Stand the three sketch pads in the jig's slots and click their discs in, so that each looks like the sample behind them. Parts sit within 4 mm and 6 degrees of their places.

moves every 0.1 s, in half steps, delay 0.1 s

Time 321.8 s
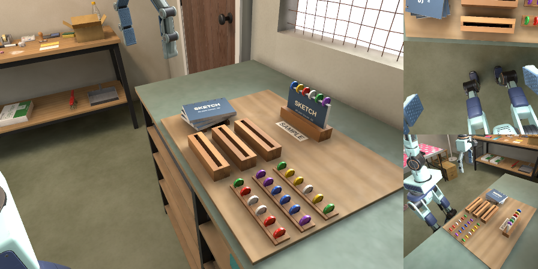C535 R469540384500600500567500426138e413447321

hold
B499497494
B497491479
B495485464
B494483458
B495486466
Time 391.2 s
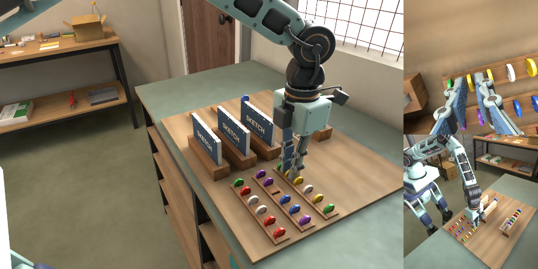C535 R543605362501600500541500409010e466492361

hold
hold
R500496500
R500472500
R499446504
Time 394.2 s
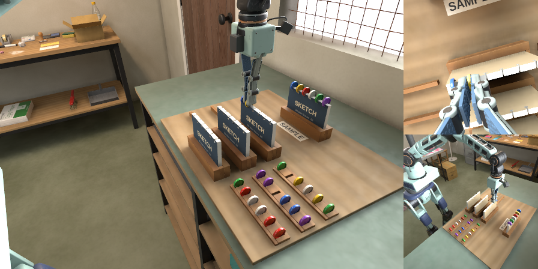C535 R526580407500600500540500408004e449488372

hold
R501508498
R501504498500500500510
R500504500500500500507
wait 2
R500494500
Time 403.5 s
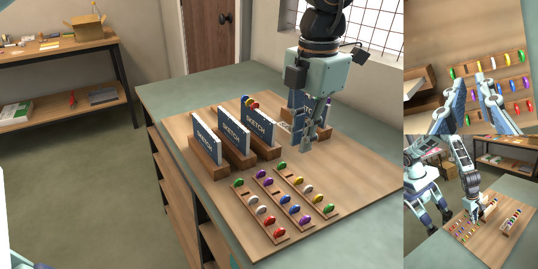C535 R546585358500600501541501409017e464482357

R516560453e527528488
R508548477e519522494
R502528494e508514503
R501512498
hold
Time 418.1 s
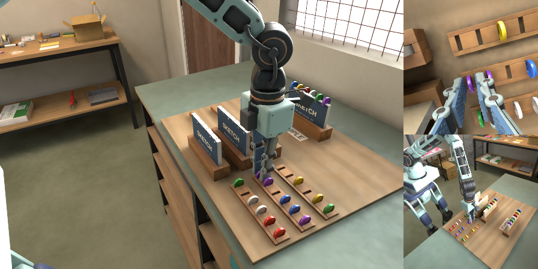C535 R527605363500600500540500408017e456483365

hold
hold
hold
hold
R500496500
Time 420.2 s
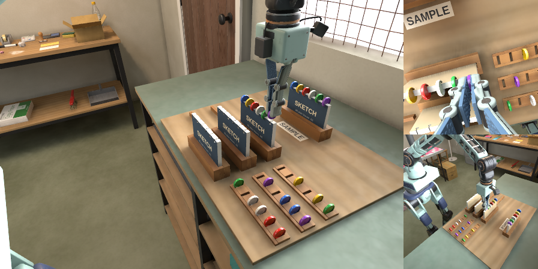C535 R536577384499600501540501408004e455482365

R499512502501500498500
R499516502
R497516501
R500516500
R500512500
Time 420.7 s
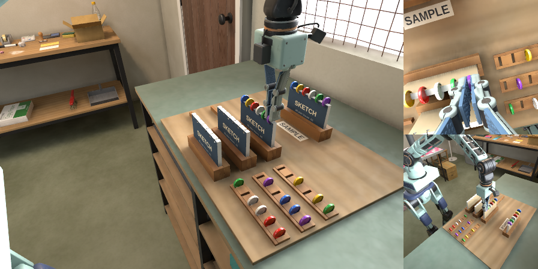C535 R536581385500600501540501408004e455483365

R500510500
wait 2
R500506500
R500504500497500501510
R500502500498500499507
R500502500500500500500
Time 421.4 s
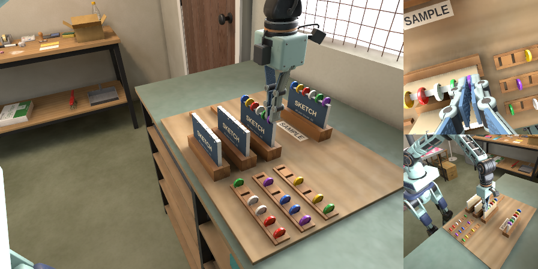C535 R536581385500600500540500408005e455483365

hold
R500494500
R501470498e494492500
R503450491
R515464456
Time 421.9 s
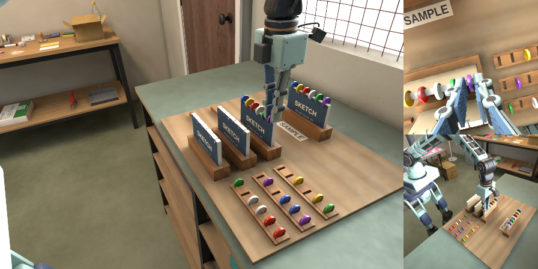C535 R536578384500600500540500408013e454483365

R528494419500500500504
R518524403
R498544406
R487554409e508492488
R484556410e510498491
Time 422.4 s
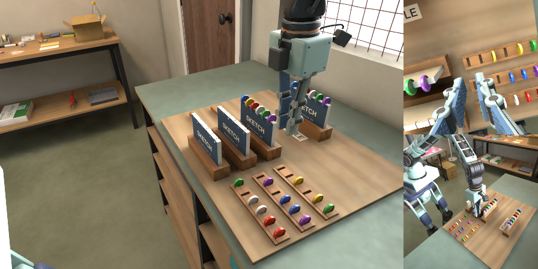C535 R540577368500600501540501408017e458477359

R483560412
R485560421
R490554448498500499500
R495546477
R498528493
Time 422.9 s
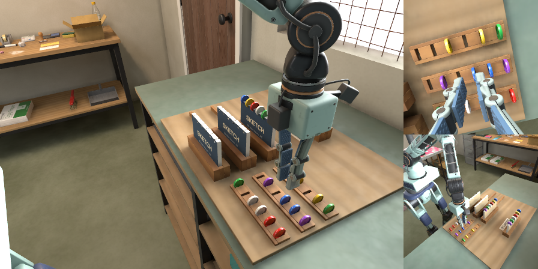C535 R536595344501600501540501408017e462478355

R499512497
hold
hold
hold
R500500500
R500504500
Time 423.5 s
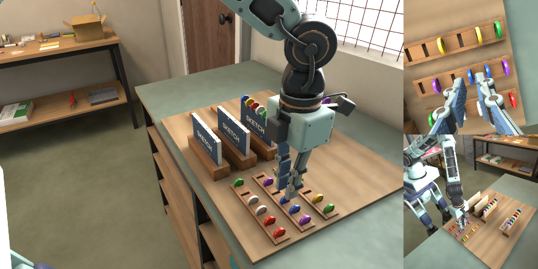C535 R535599343501600500540500408017e464480355

R502522501
R502538501
R502532501
R500514500
hold
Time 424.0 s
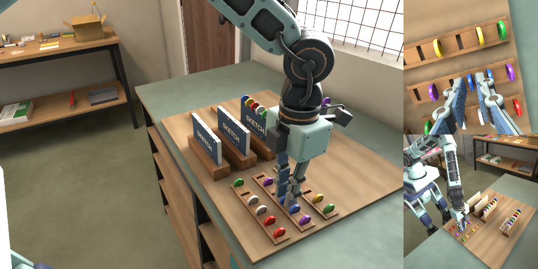C535 R536604343500600500540500408017e466483356

R500502500
hold
R500500500502500501483
hold
hold
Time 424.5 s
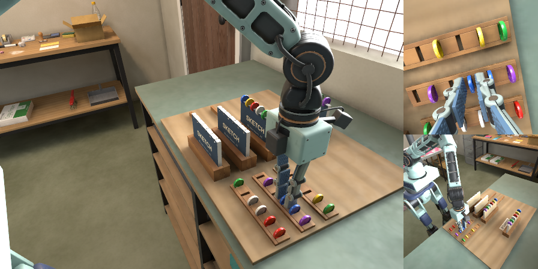C535 R536605343500600501540500408014e466483355

hold
hold
hold
R500484500
R499456502e482482504
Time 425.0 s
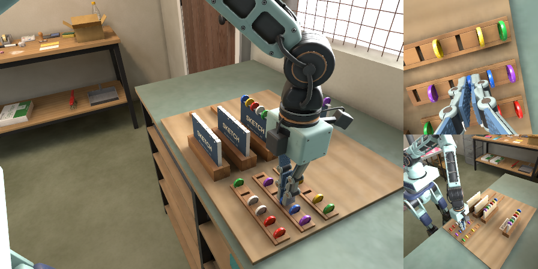C535 R536605343500600501540501408004e466483355

R493434515e468470508
R480422540
R469422559
R463426572497500501500
R461438578
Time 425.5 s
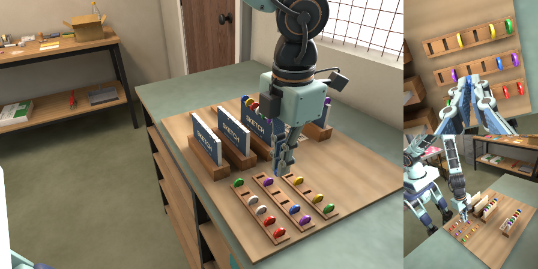C535 R532588351501600501540501408004e456474357

R462446582
R460460588e452490524
R458478593e456502530
R458494600e461510529
R458504598e467514529
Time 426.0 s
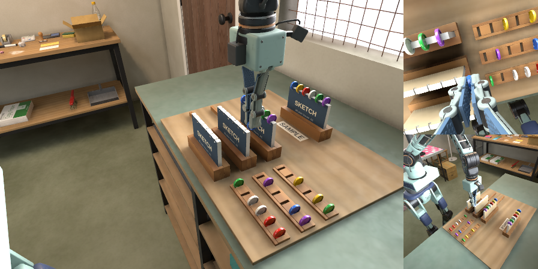C535 R520575374500600500540500408004e441469363

R458508598e469518530
R459510596e471522528
R463510585e477522524
R472506562e484516516
R483504538e490508509
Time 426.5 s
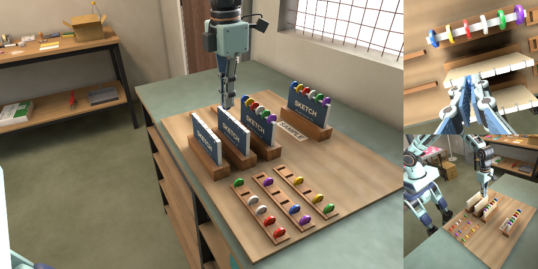C535 R510576397500600500540500408004e433474371

R492502518e496504505
R497500508
R499500502502500501500
hold
hold
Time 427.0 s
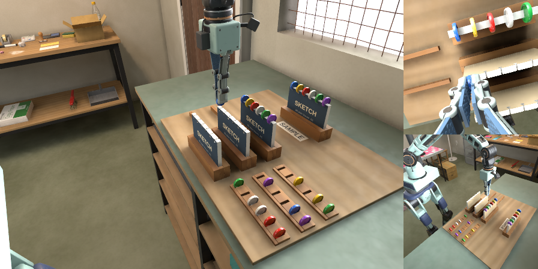C535 R507577405500600500540500408004e432476373

R501506498
R501512498
R501514498
R500516500
R500516500
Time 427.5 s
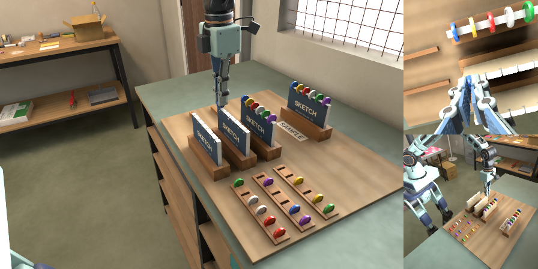C535 R507579405500600501540501408004e432476373

R500514500
R499508497
hold
hold
R500504500
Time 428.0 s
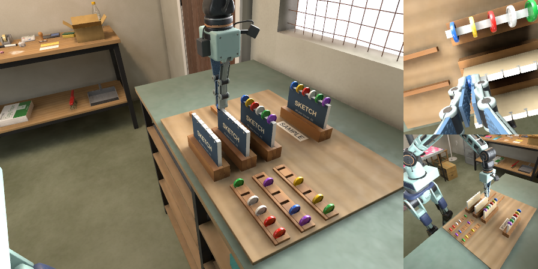C535 R507581405500600501540501408004e433477373

R500502500498500499510
R501500498500500500507
R501500498500500500500
hold
R500496500
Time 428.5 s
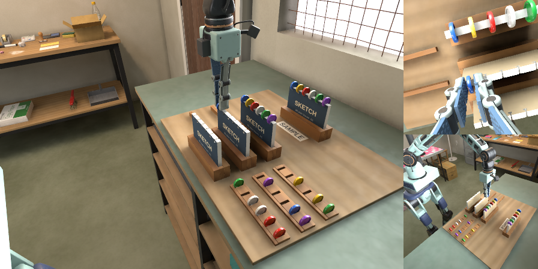C535 R507581405500600501540501408013e433477373

R501472498
R504450487
R520458454e505474480
R536482419e518478477
R544496401e529480472
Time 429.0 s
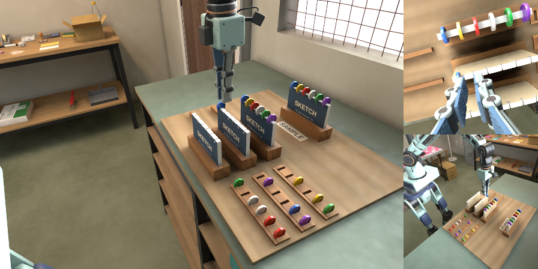C535 R510573398500600501540500408013e432473370

R542502400e532484473
R544504401e537488472
R547508404498500499504e543494474
R555518411e551508479
R564532424e563524483
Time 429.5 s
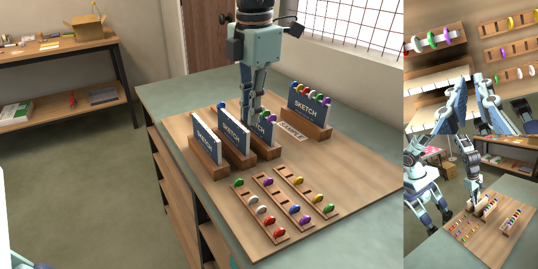C535 R521574374500600501540501408013e442468363

R570550442e572544488
R575562458e575558492
R575568466e573564489
R567568470e568564487
R544560481e546550490
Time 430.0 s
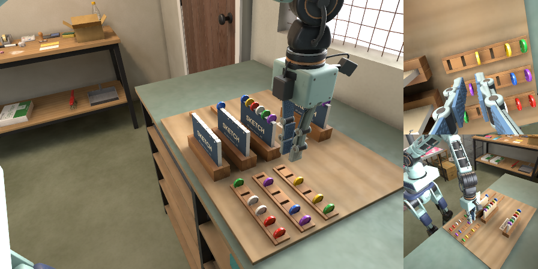C535 R542589357500600500540500408017e461481359

R519546494e524532498
R504528499
R502514501
hold
hold
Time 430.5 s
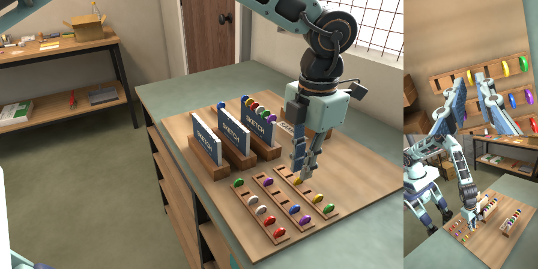C535 R546599356500600500540500408017e468489358

hold
hold
R500520500
R498540499
R500534500
R500514500
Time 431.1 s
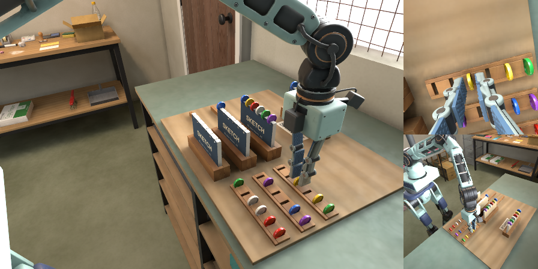C535 R546604356500600500540500408017e469491358

hold
R500502500
hold
R500500500500500500483
hold
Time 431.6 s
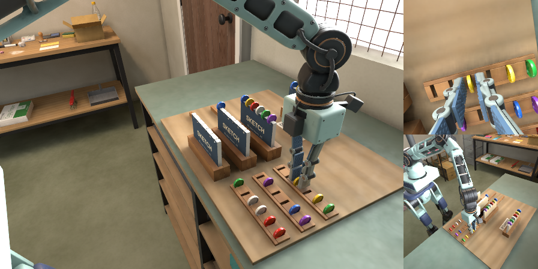C535 R546605356500600500540500408017e470492358

hold
hold
hold
hold
R500486500
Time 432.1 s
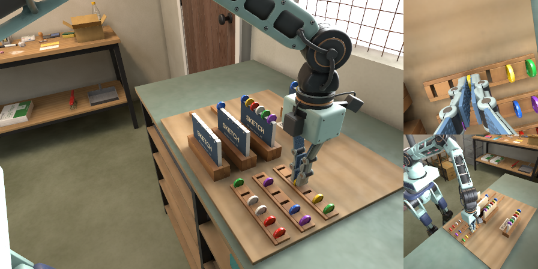C535 R546605356500600500540500408004e470492358

R500462500
R487438506
R468426514e459448509
R450426523e444444515
R437432529e436444514
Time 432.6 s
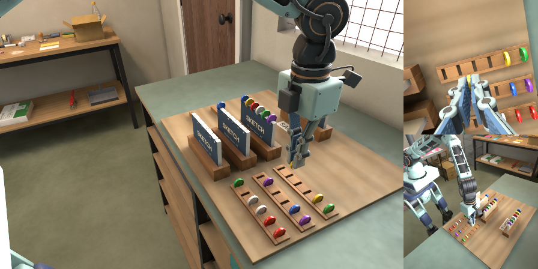C535 R542591358501600501540500408004e464484358

R432438534499500502500e433446511
R430440539e434450509
R434452552e439462511
R440470566e446480517
R450490580e456498523
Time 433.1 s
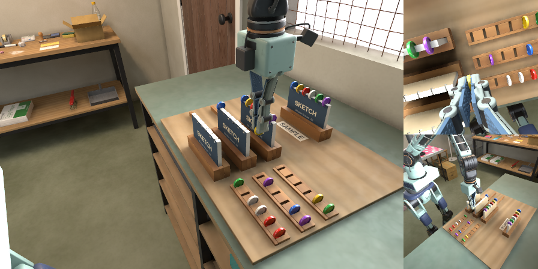C535 R523576369501600501540500408004e446469361

R456502586e466510526
R460508588e471516528
R461510590e474518527
R467510578e480518523
R478506554502498501500e486514516
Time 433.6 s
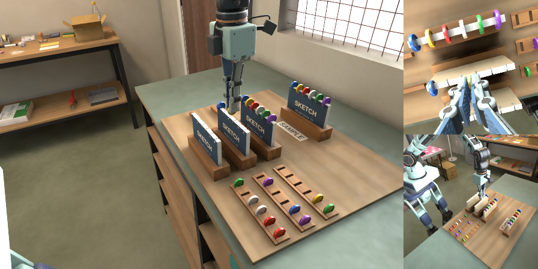C535 R512576393500600500540500408004e435472368

R485502531
R492500516502500501500
R497502508
hold
hold
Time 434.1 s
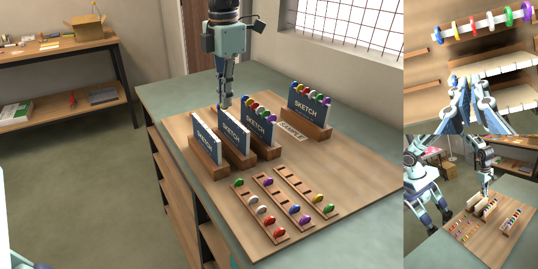C535 R509577399500600501541501409004e433474371

hold
R500506500
R502512501500502500500
R503516499
R501516498
R498514499
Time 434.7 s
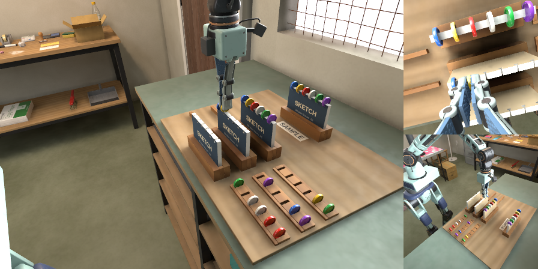C535 R509579399500600501540501408004e434475372

R498512499
R500510500
hold
R500510500498500499500
hold
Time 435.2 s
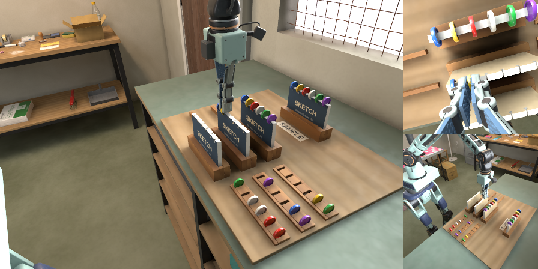C535 R509581399500600501540501408004e434476372

hold
R500506500
R500502500500500500510
R500502500500500500507
hold
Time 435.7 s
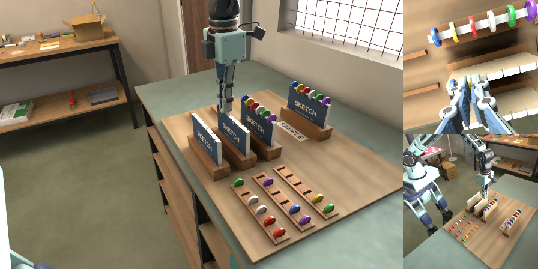C535 R509581399500600501540501408007e434476372

hold
R500494500
R500474500
R503454492
R515460461
